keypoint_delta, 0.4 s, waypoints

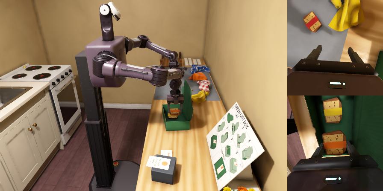R 186 755 1240, 0 100 0, 100 0 1, 70. L 277 751 1650, 25 96 9, 1 9 -100, 89. Base. Camera 870, -2 45 89, 100 4 0

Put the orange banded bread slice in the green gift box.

R500500501505500500496500500 L562503574552491525457501513 B500500500
